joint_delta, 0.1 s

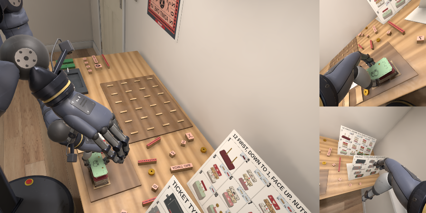R joints 72 44 -49 108 54 -97 47, 572 -214 466, 0 0 -100, 100 0 0, 96, tips 15 -12 123, 21 106 124, 4 106 125, -13 107 122, -28 104 102. L joints 15 -1 -51 87 -27 -93 82, 459 13 79, 1 1 -100, -82 -57 -1, 47, tips 15 -15 124, 23 -77 125, 7 -77 125, -10 -43 56, -22 -41 51. Torso joints 850. Base. Camera 730 -554 882, -8 77 -64, 98 18 10

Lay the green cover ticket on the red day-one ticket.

Rt500500500 L494505500491502526507485t501486498i499507499m500506499r500500500l501501501 B500500500
